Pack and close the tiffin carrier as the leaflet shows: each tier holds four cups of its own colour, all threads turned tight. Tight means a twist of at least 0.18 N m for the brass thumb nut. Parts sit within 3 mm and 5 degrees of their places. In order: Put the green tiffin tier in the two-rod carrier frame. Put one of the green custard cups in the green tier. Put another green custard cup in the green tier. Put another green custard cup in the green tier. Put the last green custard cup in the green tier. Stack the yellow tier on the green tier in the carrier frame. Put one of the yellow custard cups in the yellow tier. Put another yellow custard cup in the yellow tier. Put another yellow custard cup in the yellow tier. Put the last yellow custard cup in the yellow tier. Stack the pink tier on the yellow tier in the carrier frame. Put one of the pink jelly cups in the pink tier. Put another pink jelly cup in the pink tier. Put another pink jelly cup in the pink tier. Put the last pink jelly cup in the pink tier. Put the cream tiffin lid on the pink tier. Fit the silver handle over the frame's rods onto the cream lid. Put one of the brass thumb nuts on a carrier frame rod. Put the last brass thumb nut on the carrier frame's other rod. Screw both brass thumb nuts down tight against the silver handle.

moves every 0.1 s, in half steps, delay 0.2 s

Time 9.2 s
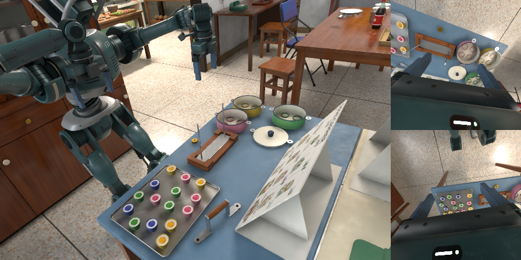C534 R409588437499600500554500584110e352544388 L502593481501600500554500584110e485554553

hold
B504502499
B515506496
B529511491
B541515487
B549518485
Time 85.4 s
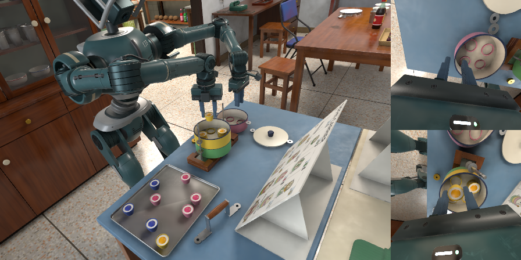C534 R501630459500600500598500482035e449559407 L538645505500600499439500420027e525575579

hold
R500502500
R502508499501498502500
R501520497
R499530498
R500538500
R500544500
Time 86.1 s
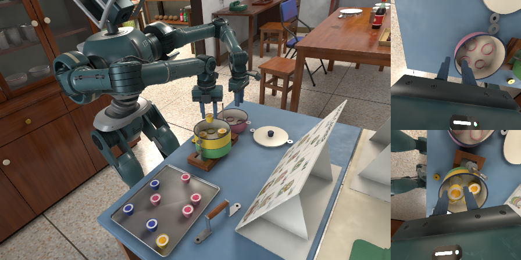C534 R501632459499600501598501482035e449560407 L538645505500600499439500420027e525575579

R500542500
R500534500
R500522500
R500512500
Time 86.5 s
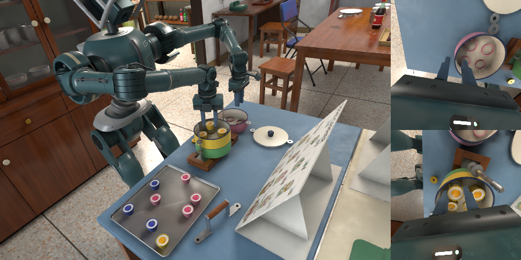C534 R500641459499600501598501482035e450565407 L538645505500600499439500420027e525575579

hold
R500500500500500500510
R500500500500500500507
hold
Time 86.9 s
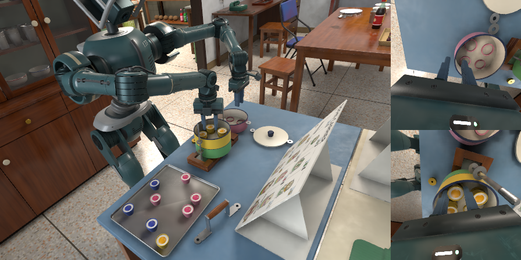C534 R501644459499600501598501482035e450567407 L538645505500600499439500420027e525575579

hold
hold
hold
R500492500
R500482500
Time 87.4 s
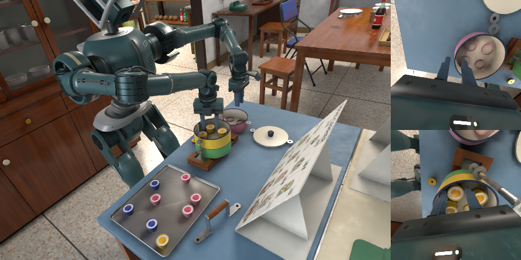C534 R501644459499600501598501482042e450567407 L538645505500600499439500420027e525575579

R500462500
R499444498
R497430488
R491420476
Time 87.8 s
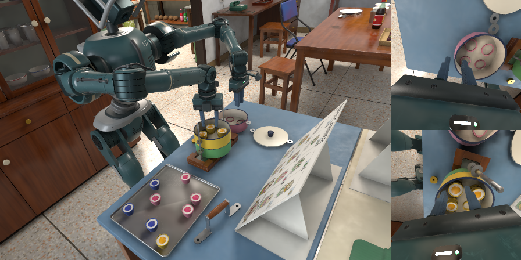C534 R501638459499600501598501482042e450565407 L538645505500600499439500420027e525575579

R479420450
R471426425500502500505
R463448405e429472441
R457472392e421486438
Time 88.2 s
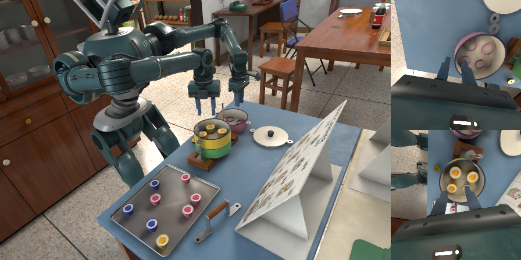C534 R498621451499600500598501482042e444556402 L538646505500600499439500420027e525575579

R456504384e417506438
R455530382e420522443
R455548382500502500500e420530449
R455556382
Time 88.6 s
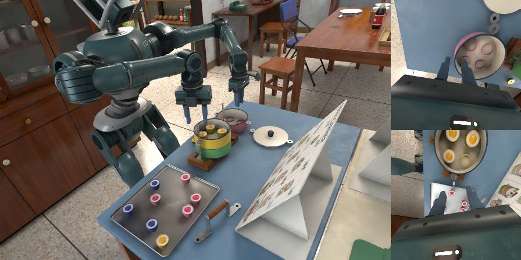C534 R489617426500600501598500481047e427553388 L538646505500600499439500420027e525575579

R455560382
R455562382
R455560382498502501500
R455560382
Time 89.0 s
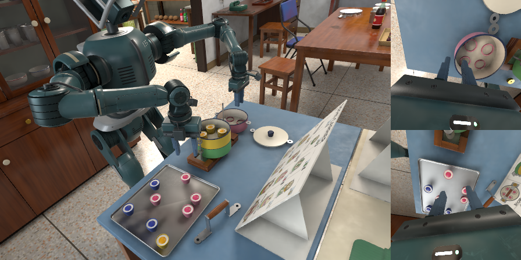C534 R479630400500600501598500481047e410561378 L538645505500600499439500420027e525575579

R455558382e451524490
R455556382500502500500e463524493
R456548386e473524495
R459540396
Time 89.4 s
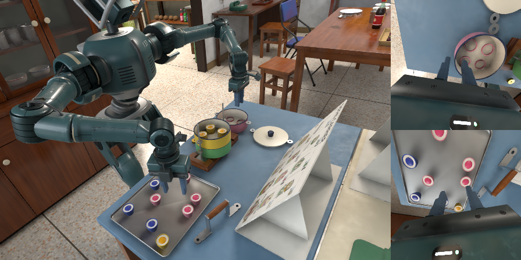C534 R469643374500600501598501480047e397568374 L538646505500600499439500420027e525575579

R467530416
R478518440
R487510464
R494504483
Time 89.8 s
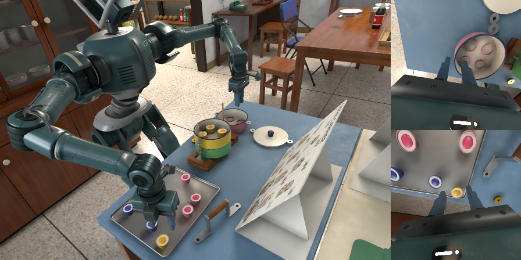C534 R461651353499600501598501479047e393573374 L538645505500600499439500420027e525575579

hold
hold
R500500500
hold
hold
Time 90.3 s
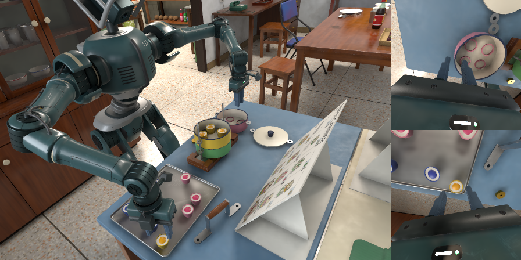C534 R460652349500600501598501479047e393574373 L538645505500600499439500420027e525575579

hold
R500504500500502500500
R502510499
R503520501
R501528502498500501500
R500532500
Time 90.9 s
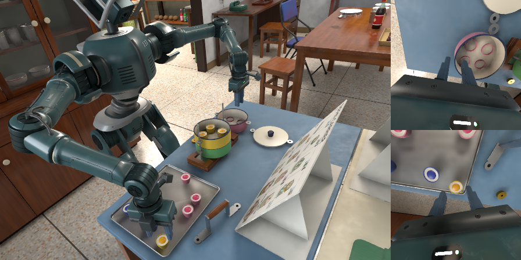C534 R460654349500600501598500478047e393575374 L538645505500600499439500420027e525575579

R500532500
R500522500
R500512500500500500484
hold
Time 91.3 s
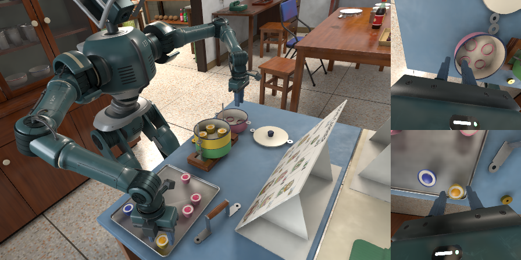C534 R460660350499600500598501478047e395577374 L538645505500600499439500420027e525575579

hold
hold
hold
hold
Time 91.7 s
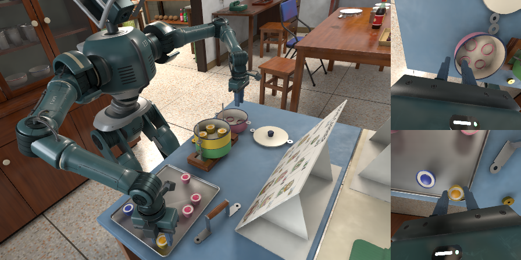C534 R460661350499600500598501478035e395578374 L538645505500600499439500420027e525575579

R500492500500500500495
R500482500
R501462502
R506444508
R519428522
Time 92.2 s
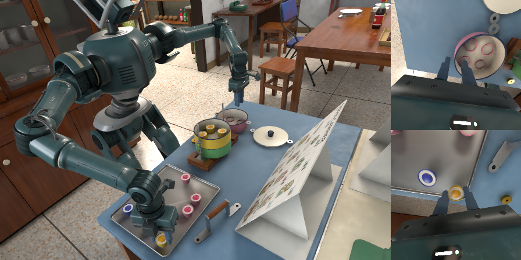C534 R460658349499600500598501478035e394577374 L538645505500600499439500420027e525575579

R534420539e508460503
R552414562e522458505
R566412582e539462508
R572422594e550464512
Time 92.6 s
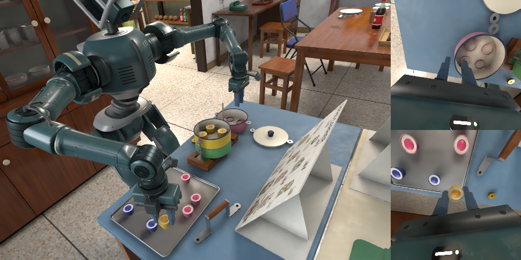C534 R466642356500600500598500478035e394571374 L538646505500600499439500420027e525575579

R570436600502498499500e556464515
R567456603
R562474606500498500500
R559488609
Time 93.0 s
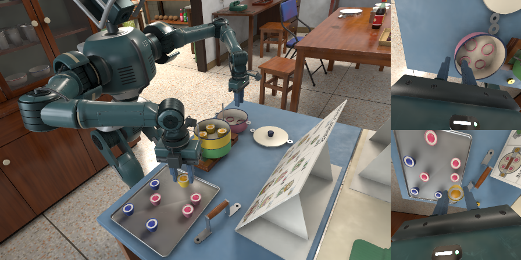C534 R481626377500600500598500479035e404562376 L538646505500600499439500420027e525575579

R555496611
R550500614502498499500
R545500614e566490537
R540500616
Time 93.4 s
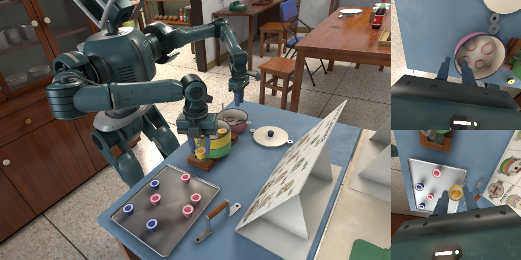C534 R493624401499600500598501480035e419560382 L538645505500600499439500420027e525575579

R536500616
R529506606500498500500
R521512590
R512522563
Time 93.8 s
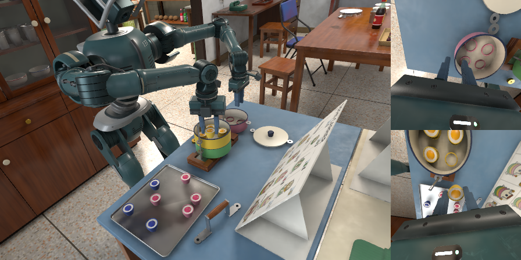C534 R501624427499600500598501481035e433558391 L538645505500600499439500420027e525575579

R507526537
R503522516
R503514505
hold
